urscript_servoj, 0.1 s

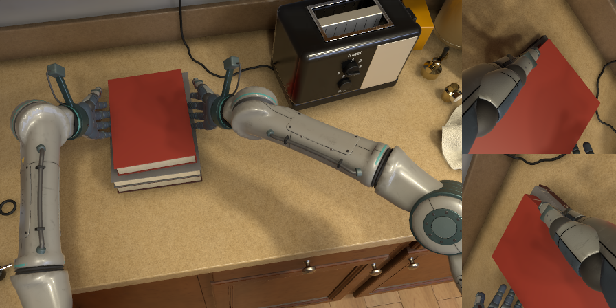R joints 119 -19 57 47 -36 -32 144, 638 327 161, 20 97 -14, 57 -23 -79, 25, tips 55 104 74, 27 140 92, 5 147 100, -18 139 95, -40 118 85. L joints 112 72 81 69 -38 -81 107, 640 408 154, 37 -86 -35, -45 -50 74, 25, tips 56 -104 75, 26 -140 92, 5 -147 100, -17 -139 96, -40 -117 85. Torso joints 733. Camera 103 234 888, 48 -3 -87, -7 -100 0
servoj([2.0706, -0.3241, 0.9862, 0.8197, -0.6225, -0.5615, 2.5197]) # right
rq_move(188) # right
set_thumb([0.055, 0.104, 0.074]) # right
set_index([0.027, 0.140, 0.092]) # right
set_middle([0.005, 0.147, 0.100]) # right
set_ring([-0.018, 0.139, 0.095]) # right
set_little([-0.040, 0.118, 0.085]) # right
servoj([1.9509, 1.2480, 1.4133, 1.2050, -0.6689, -1.4120, 1.8744]) # left
rq_move(187) # left
set_thumb([0.056, -0.104, 0.075]) # left
set_index([0.026, -0.140, 0.092]) # left
set_middle([0.005, -0.147, 0.100]) # left
set_ring([-0.017, -0.139, 0.096]) # left
set_little([-0.040, -0.117, 0.085]) # left
set_torso([0.733])

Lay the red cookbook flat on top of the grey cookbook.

servoj([2.0776, -0.2811, 0.9917, 0.8788, -0.6216, -0.5084, 2.4966]) # right
rq_move(196) # right
set_thumb([0.056, 0.104, 0.074]) # right
set_index([0.026, 0.140, 0.092]) # right
set_middle([0.005, 0.142, 0.105]) # right
set_ring([-0.019, 0.123, 0.109]) # right
set_little([-0.039, 0.113, 0.089]) # right
servoj([1.9417, 1.2331, 1.4132, 1.1560, -0.6157, -1.4284, 1.8325]) # left
rq_move(202) # left
set_middle([0.004, -0.136, 0.111]) # left
set_ring([-0.018, -0.128, 0.106]) # left
set_little([-0.040, -0.112, 0.090]) # left
